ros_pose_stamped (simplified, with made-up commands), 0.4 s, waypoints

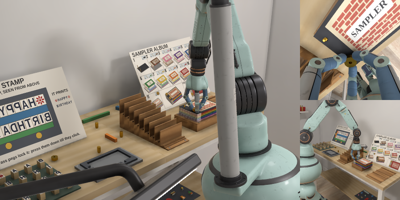R 298 -311 92, 0 0 -100, -100 0 0, 18, tips 0 -16 146, 18 3 146, -11 13 146. Base. Camera -511 1205 821, 52 -76 -38, -82 -57 1
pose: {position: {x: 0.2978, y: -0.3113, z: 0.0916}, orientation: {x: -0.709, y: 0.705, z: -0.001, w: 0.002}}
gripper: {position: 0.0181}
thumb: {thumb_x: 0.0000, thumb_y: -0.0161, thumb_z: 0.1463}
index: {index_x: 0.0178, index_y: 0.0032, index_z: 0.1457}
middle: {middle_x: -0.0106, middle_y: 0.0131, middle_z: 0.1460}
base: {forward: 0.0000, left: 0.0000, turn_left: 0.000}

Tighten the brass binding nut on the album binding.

pose: {position: {x: 0.2977, y: -0.3092, z: 0.0922}, orientation: {x: -0.595, y: 0.804, z: -0.001, w: 0.000}}
gripper: {position: 0.0029}
thumb: {thumb_x: 0.0000, thumb_y: 0.0010, thumb_z: 0.1383}
index: {index_x: -0.0091, index_y: 0.0025, index_z: 0.1335}
middle: {middle_x: 0.0025, middle_y: -0.0108, middle_z: 0.1328}
